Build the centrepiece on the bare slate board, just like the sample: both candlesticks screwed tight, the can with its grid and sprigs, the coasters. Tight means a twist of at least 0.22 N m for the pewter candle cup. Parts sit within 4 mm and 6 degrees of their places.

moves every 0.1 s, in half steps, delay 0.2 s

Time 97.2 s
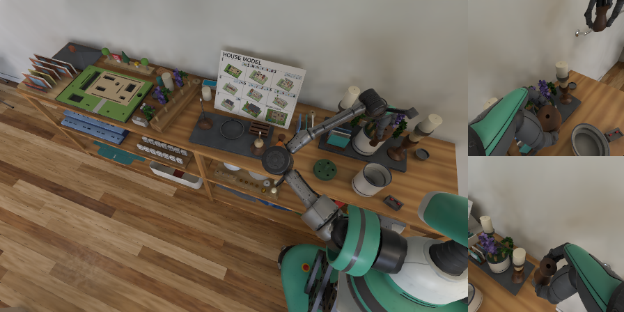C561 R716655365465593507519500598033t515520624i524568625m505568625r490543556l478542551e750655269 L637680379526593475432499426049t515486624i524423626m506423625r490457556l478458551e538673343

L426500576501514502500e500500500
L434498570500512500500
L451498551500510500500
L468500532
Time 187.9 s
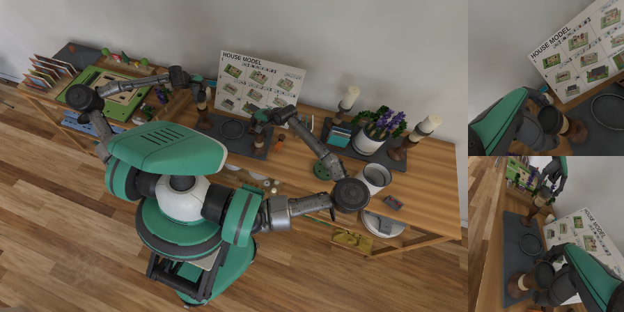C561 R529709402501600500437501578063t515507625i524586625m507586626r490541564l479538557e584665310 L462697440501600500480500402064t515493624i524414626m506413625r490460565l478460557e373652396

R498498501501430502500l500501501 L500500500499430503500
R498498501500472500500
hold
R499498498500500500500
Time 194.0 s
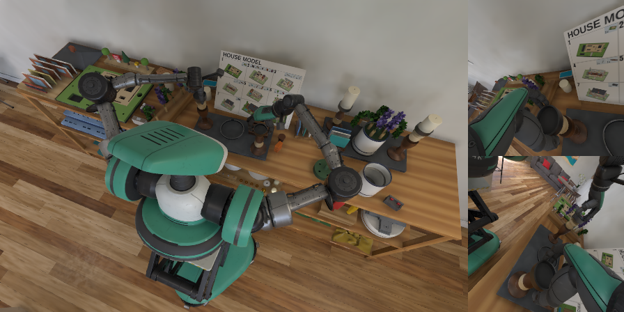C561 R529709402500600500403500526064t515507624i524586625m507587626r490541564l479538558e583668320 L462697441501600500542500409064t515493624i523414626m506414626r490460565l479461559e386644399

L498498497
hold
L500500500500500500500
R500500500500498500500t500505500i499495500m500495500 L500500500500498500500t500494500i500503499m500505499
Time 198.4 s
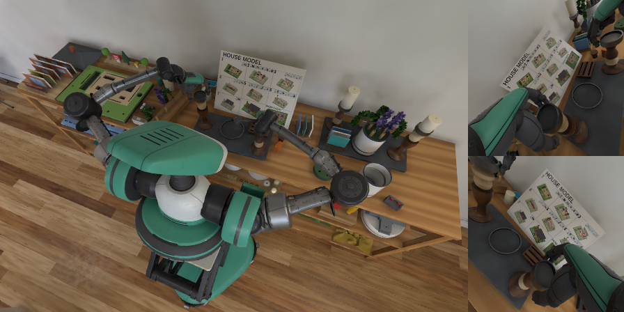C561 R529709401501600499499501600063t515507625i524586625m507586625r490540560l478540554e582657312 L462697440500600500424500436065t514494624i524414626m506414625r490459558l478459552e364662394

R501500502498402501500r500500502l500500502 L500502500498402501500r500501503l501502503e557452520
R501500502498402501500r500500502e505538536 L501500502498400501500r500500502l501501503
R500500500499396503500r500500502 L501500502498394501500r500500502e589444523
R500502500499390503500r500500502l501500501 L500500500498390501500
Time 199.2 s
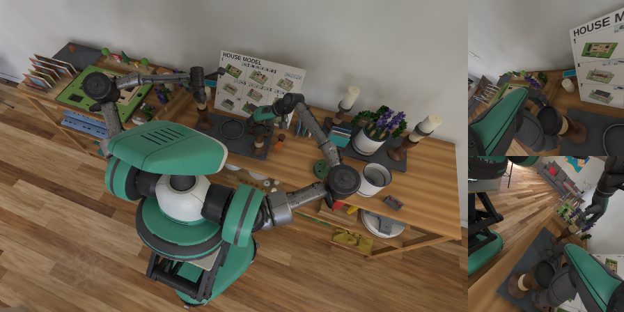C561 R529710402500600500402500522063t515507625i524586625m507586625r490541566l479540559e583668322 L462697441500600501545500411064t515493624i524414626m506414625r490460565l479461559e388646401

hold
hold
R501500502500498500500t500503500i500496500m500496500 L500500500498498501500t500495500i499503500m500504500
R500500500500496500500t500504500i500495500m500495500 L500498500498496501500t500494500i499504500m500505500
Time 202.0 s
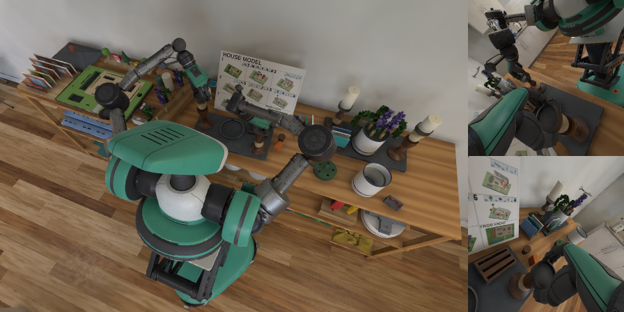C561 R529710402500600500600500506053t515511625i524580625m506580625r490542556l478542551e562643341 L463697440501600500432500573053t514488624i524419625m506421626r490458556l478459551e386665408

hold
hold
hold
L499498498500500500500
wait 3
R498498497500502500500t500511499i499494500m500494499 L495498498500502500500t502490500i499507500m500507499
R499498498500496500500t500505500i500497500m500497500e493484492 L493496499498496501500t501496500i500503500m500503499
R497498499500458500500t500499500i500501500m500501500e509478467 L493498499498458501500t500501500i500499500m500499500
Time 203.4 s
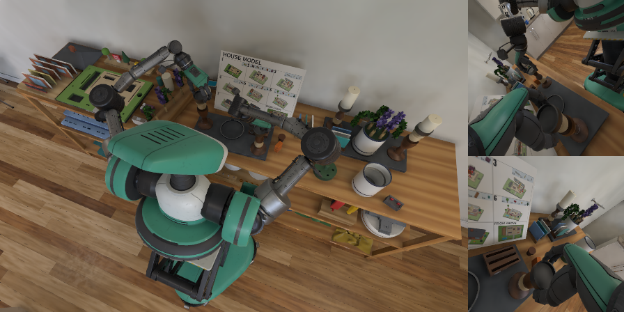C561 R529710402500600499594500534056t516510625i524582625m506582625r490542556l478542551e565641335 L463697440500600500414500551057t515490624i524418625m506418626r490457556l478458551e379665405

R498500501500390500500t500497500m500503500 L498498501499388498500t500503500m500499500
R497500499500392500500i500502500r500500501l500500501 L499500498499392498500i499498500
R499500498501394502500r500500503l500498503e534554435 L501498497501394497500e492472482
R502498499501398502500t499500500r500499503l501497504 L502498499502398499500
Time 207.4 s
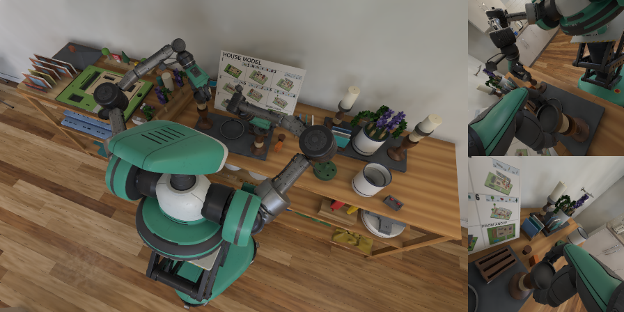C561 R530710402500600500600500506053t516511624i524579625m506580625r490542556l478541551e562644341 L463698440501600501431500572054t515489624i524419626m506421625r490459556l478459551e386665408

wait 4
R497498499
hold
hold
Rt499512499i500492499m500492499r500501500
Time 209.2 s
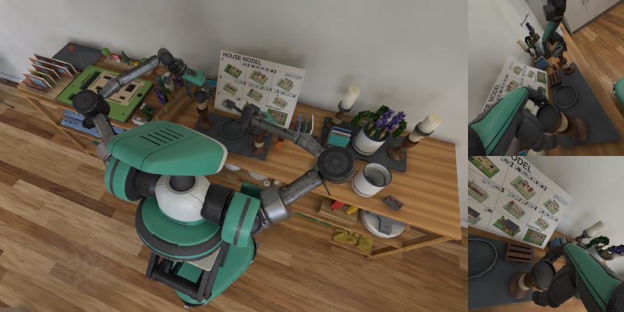C561 R529710402500600500561500579063t516507624i524584626m506585625r490542556l478542551e573646325 L462698440499600500400499496063t515493624i524414626m506416625r490457556l478459551e370664399

R499498498500394500500t500501500i500501500 L501498497499394498500i500501500r500501504l500501503
R500498500501400502500r500499507l501498506 L502500499499398498500t500499500m501499500r500502507l501503504
R503500501501402502500t499501500l501499503 L502502499500402500500l501501505e535458510
R504500503498402501500r500499504l500500503 L501500502501402502500r500500504
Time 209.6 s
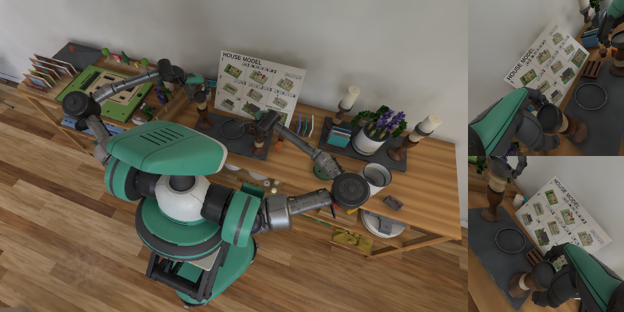C561 R529710401501600500488501599064t516507624i524586626m506586625r490541559l478541554e583658310 L462697440500600500431500428064t515493624i523414625m506414625r490458559l478460553e365660394

R501500502498402501500r500500502l500500502e505536529 L501498502501400502500r500500502l501500503
R500500500498398501500r500500502 L501500502498396501500r500500502e582446523
R500502500498392501500r500500502 L498500501498390501500l500500502
R499498503501404502500l501500501 L500498500499404503500r500500502
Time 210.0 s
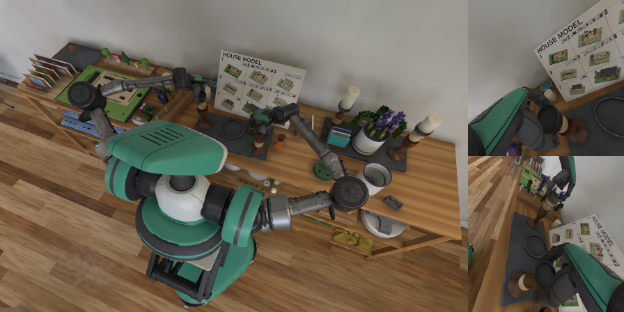C561 R529710401501600500427501568063t515507624i524586626m506586625r490540564l478540558e585665311 L462698440501600500494500400063t515493624i523414626m506414625r490459564l479461557e374652397

R498500501501444502500 L499500498499444503500
R500500500500480500500 L499500498r500501501
R499498498l500499501
hold
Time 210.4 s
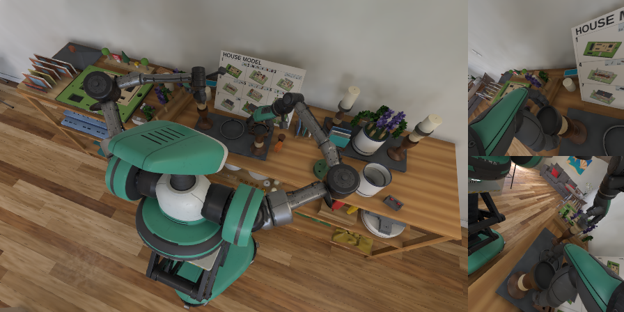C561 R529710402500600500402500521063t515507624i524586626m506586625r490540566l479540559e583669322 L462698441500600500547500411064t515493624i523414626m506414625r490459566l478461559e389645401

hold
R500500500500498500500t500502500i500499500m500498500 L500500500500496500500t500498500m500502500
R500500500500496500500t500505500i500496500m500495500 L500500500500494500500t500495500i500503500m500505500
R500500500500498500500i500495500m500495500 L502500499500498500500e505492497
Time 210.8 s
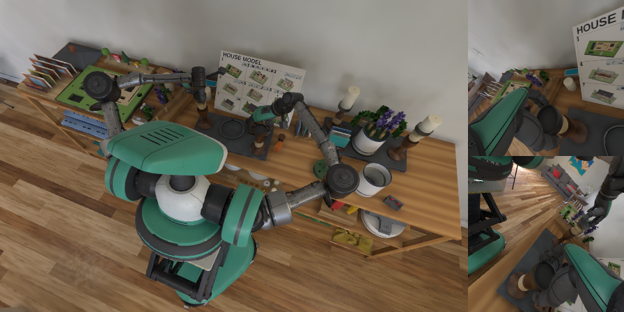C561 R529710402500600500402500521063t515507624i524586626m506586625r490540566l478539560e582669323 L462698440500600500547500412064t515493624i523414626m506414625r490460566l478461559e390645401

R499500498500510500500t500499500i500495500m500495500 L502498499500512500500t500501500i500503500m500505500
R499500498500550500500t500499500i500495500m500495500 L500498500500550500500t500501500i500504500m500505500
R499498498500590500500i500495500m500499500e516490436 L497500499500588500500i500504500m499500500
R499498498502604499500t500503500i500499500m500499500 L496498497500604500500i500504500m500499500
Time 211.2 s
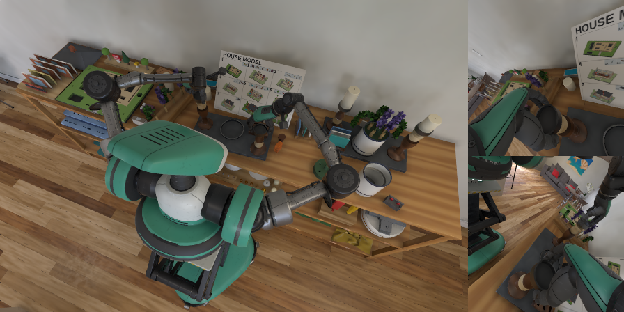C561 R529710402500600500403500525057t515509624i524581626m506581626r490540566l478539560e583669322 L463698440500600500542500409058t515492624i523417626m506419625r490460566l478461559e390644400

R499498498503604501500t501508500i499497500m500497499r500500498l501500499 L500496496502604499500i500505500e417546475
R502498499503602501500t501513499i499495499m500494498r500500497l501500497 L502498499502600499500t500496500i500502500m500503500
R503498501501600502500t501513499i499494499m500493498 L503500498502600499500t501491500i500505499m500506499r500499498l501500499
R500498500501600502500t501513499i499492499m500491498r500500497l501500497e490468510 L501500497502602499500t501486500i500508499m500508499r500500497l501499497
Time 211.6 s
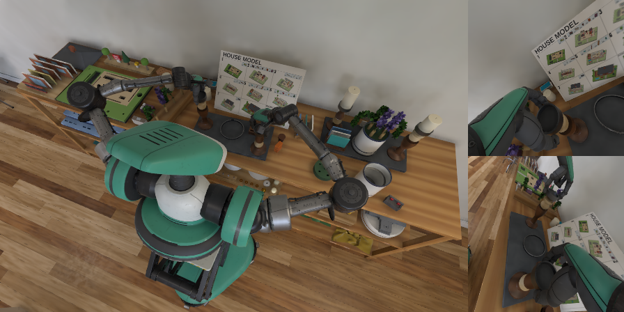C561 R529710401501600500444501583055t515510624i524580626m506581626r490540565l479539559e585667311 L462698440499600500472500404058t515492624i523419626m506419625r490460566l478461559e373652397

R500498500503604501500t500512499i499491499r500500497l501501497 L499498498501606497500t501488499
R502498499502608499500 L499498498499608498500r500500497l501500497e494528506
R502496499500610500500r500500497l500500498 L499498498500608500500r500500497l500500498
R501496497500612500500l500500498e451444588 L499498498500610500500t500490499i499509499l500500498
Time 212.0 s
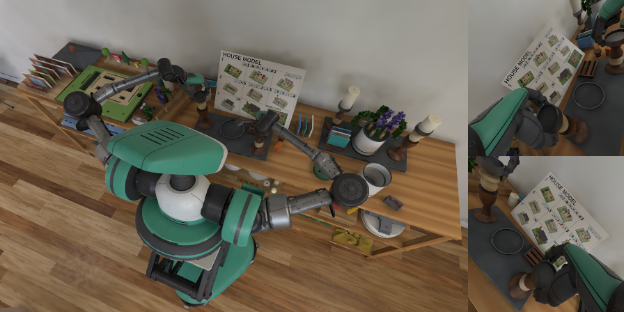C561 R529710402500600500513500599053t515512624i524580625m507581625r490540561l479540555e583661312 L462698440499600500415500448054t515488625i524419626m506420625r490460563l479460556e365661394

R501498497502614499500r500501497l500500498 L498498497499612498500r500500497l500500498
R500498496502614499500e434458590 L498498497499614498500e568504544
R498498497500614500500e427460582 L498498497500616500500t499491499m500508498r500499497l500499498
R497498495500600500500t498512499r500501498l500501499e426452560 L498498497500602500500
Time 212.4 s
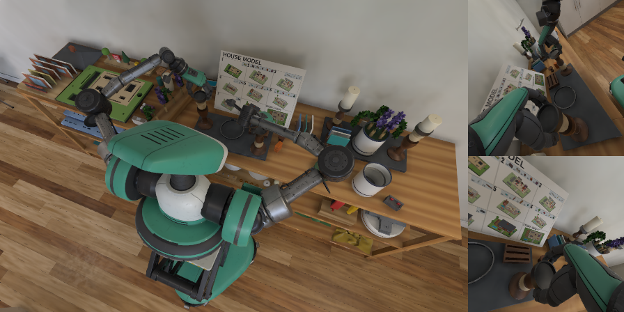C561 R529710402500600500581500559053t516512624i524580625m507581625r490540558l479540553e574650328 L463698440500600501403500523054t516488624i524419626m506420626r490460560l479460554e371664400

R497496495499560498500 L498498497498562501500
R497496495499522498500 Lr500499498l500499499
Ri499492499r499502499l500501499
L495496498500500500500
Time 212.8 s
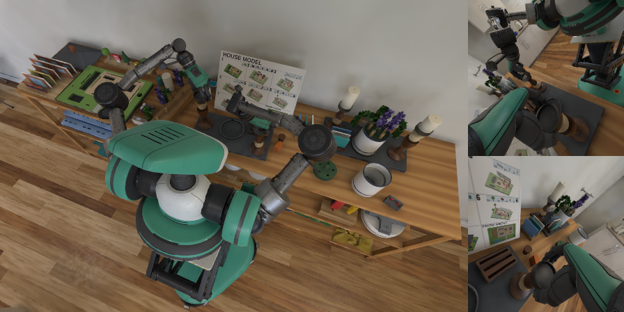C561 R529710402500600500600500506053t516512624i524580625m507581625r490541556l478541552e561643341 L463698440500600500431500573053t515488624i524419626m506420625r490459558l478459552e386664407

Lr500498499l500500499
R499498498500500500500 L498498497
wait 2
L497498499
R499498498500500500500 L499498498500500500500
hold
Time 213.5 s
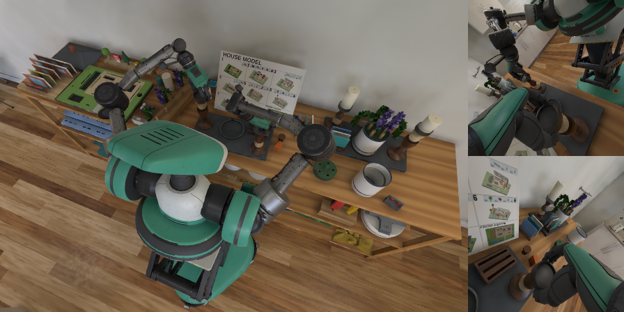C561 R529710402501600500600499505053t516511624i524579625m507580625r490543556l478542551e561643341 L463698440501600500431500573053t514489624i524420625m506421625r490457556l478458551e386664408

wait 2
R498498497498502501500t498511499i499494500m499494499 L497498499500502500500t501491500i500506500m500506499
R495498496498496501500t499505500i500498500m500497500 L494498501498498501500t500496500i500503500m500502500
R495498496498456501500t500499500i500501500m500501500 L494498501498458501500t500501500i500499500m500499500
R495498496498412501500 L496498500498414501500e424500467
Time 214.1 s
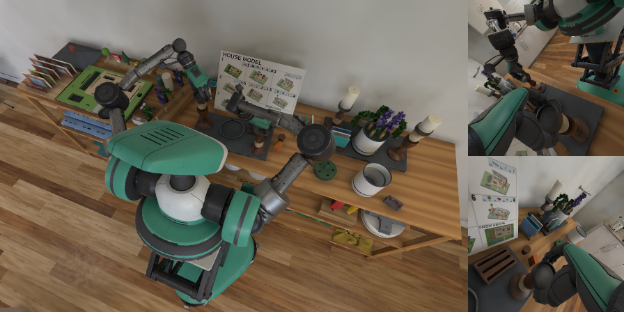C561 R529710402500600500600500504054t515511624i524579626m507580625r490543556l478542551e561643341 L463698440501600500432500573054t515489624i524419626m506421625r490457556l478458551e386664408

R497498495500388500500t499498500i500501500m500502500e567520419 L495498498500390500500t500503500i500499500m500499500
R498498497500382500500t499498500i500502500m500502500 L497498499499384498500t500503500i500499500m500499500
R497500499500384500500t500496500i500503500m500503500e566544405 L500498500499386498500t500504500i499497500m500498500
R497500499500386500500t500498500m500503500 L500500500499388498500i499497500
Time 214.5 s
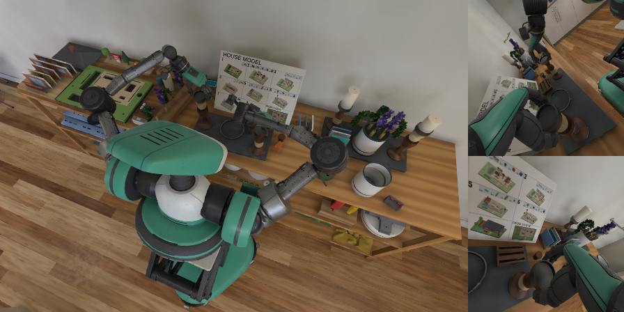C561 R529710401500600500580500560058t515509625i525582626m507583626r490543556l478542551e569645332 L462698440499600500403499523059t514490624i524417626m506417626r490457556l478458551e375664402

R497500499500390500500 L500498500501392497500e472480470
R499500498501392502500i500502500r500499502l500499501 L502498499501394497500t501500500i500499500m500498500r500502504l501501504
R500498500501396502500i499502500r500498506l501498505 L502498499500398500500l500501503
R501498502501400502500t500501500r500499504l500499504e515534473 L502500499498400501500r500502507l501502506e532456507
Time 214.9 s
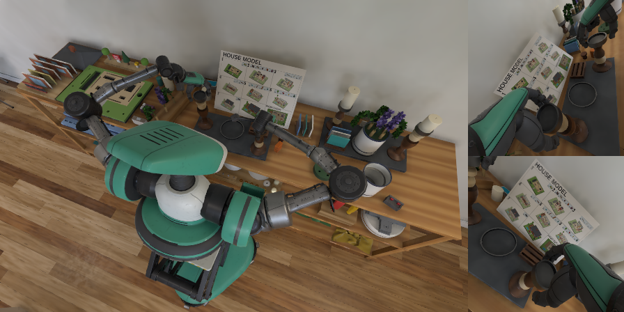C561 R529710401501600499513501599063t515507625i525584626m507586626r490543556l478542551e581655314 L462698440500600500416500446064t514494624i523414626m506416626r490457556l478459551e365662395

R502498503501402502500r501497504l500499503 L501500502498402501500t500499500r500500504l500501503
R501498502501400502500r501498504l500500502e506538519 L498500501500402500500r500500504e563446517
R501498502501398502500 L500502500498398501500l500500502
R501500502499394503500r500500502l501500502 L501500502499392503500r500500502e593448523
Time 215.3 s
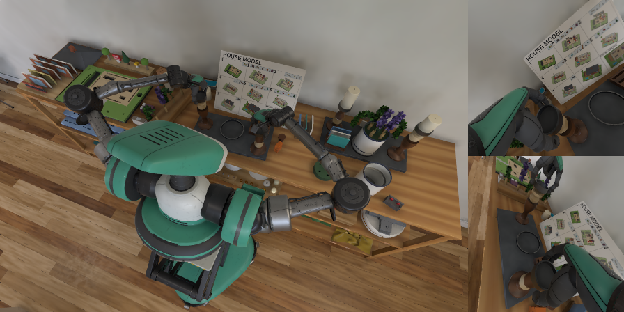C561 R529710401501600499445501583064t515507625i524586626m507586626r490540561l478540555e584663309 L462698440500600500471500404064t515493624i523414626m506414626r490459563l478461556e370654395

R501500502499396503500r499501502l501499503 L501500502499394503500r500500502
R498500501501430502500 L500500500499430503500l501500502
R498498501l500500502 Lr500501501
R497498499500496500500l500500501
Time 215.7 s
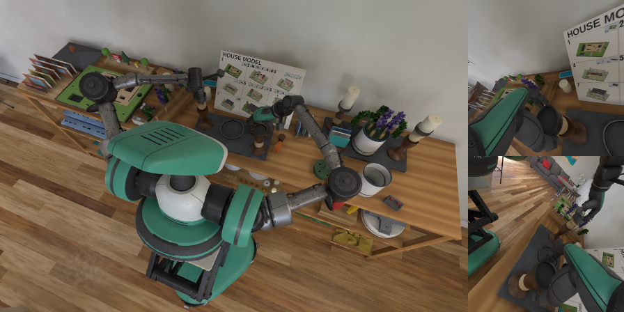C561 R529710402500600500403500526063t515507625i524586626m507586626r490540565l479539558e583668320 L463698441500600501542501409065t514493624i523414626m506414626r490459565l478461558e387644399

R499498498 L498498497
Lt501498501
hold
Rt500504500i500496500m500495500 Lt500499500i500504500m500505500
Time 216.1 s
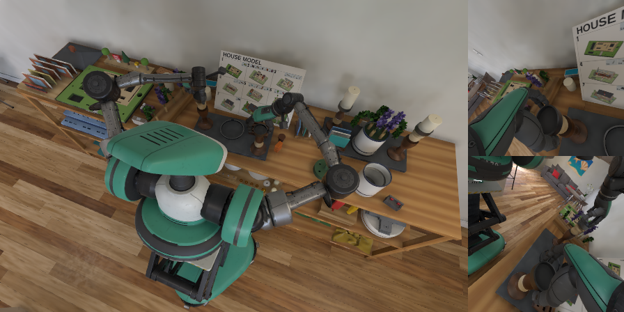C561 R529710402500600500402500521063t515507625i524586626m507586626r490540566l479539559e583669323 L462698440500600500546500411064t515493624i523414626m506414626r490460566l479461560e390644400

R500498500500504500500 L499500498500502500500t500501500
R499498498500506500500t500504500i500495500m500495500 L499500498500506500500t500502500m500505500
R499500498500506500500t500499500i500495500m500494500 L500498500500506500500t500502500i500504500m500505500
R499500498502528499500i500495500m500499500 L500498500500530500500i500504500m500505500e474502491
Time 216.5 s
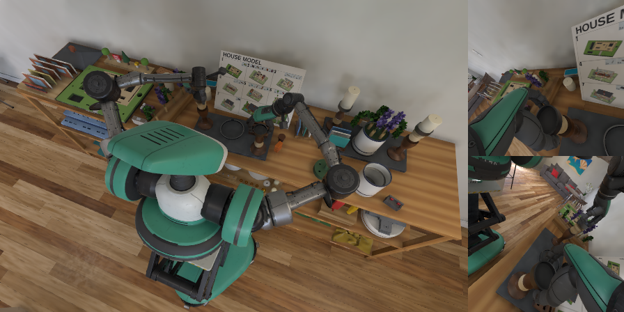C561 R529710402500600500403500523058t515509625i524583626m507582626r490540566l479539559e583669322 L462698440500600500546500411061t515493625i523417626m506418626r490460566l479461560e390644400

R500500500502570499500i500499500 L501500497500570500500t500501500i500504500m500505500
R502498499500600500500t501506500i500499500m499498499 L500500496502598499500i500505500m500500499
R499498498500606500500t501511499i499496499m499494498r500501498l500501498 L500498496502604499500i500505500e412550478
R499498498503602501500t501514499i499494499m500492498r500500497l501500497 L501498497502602499500t500498500i500502500m500503499
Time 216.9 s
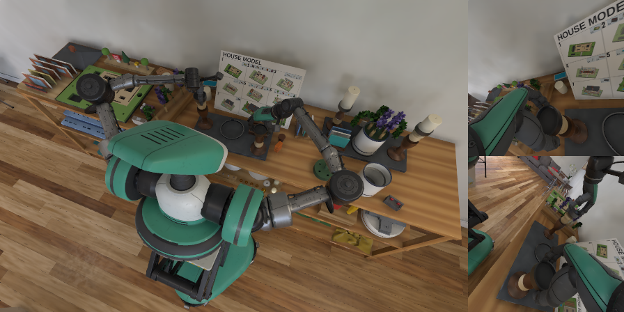C561 R529710402500600500415500553057t515508625i524580626m507581626r490540566l479539559e584669317 L462698441499600500514500401059t515495625i523421626m506422626r490460566l479461560e384645399

R500498500503600501500i499494499l501501497 L503498496500600500500t500493500i500504499m500506499r500500498l500500498
R501498497501600502500t501513499i499493500m500491499r500500497l501501498 L500498496500600500500t501488500i500507499m500508499r500500497e454544484
R501496497501602502500t500513499r500500497l501500498 L500498496499600498500t501488500m500508499l501500497
R501498497502604499500t500512499i499492499l500500498e479456549 L498498497501602497500r500500497
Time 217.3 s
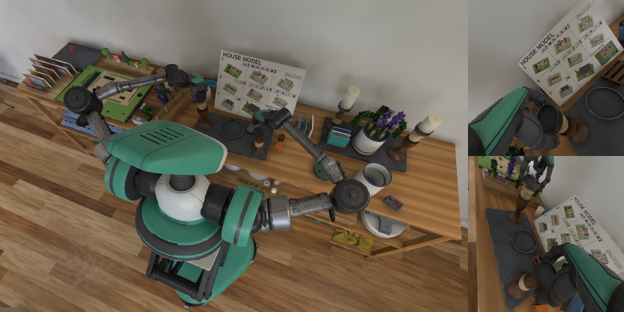C561 R529710402500600500472501596054t515511624i524580625m507580625r490540563l479540556e585666309 L463698440499600500444500417056t515492625i523421626m506421625r490460565l479461559e368656395

R499498498502606499500m500490498r500500497l500500498 L498498497501606497500t500492499i499508499m500508498r500500497l501500498
R501498497500608500500 L498498497500608500500l500500498e526516526
R501498497500610500500r500501497l500501498 L498498497500610500500m500509498r500500497l500500498
R500498496500614500500e440458593 L498496497500612500500l500500498
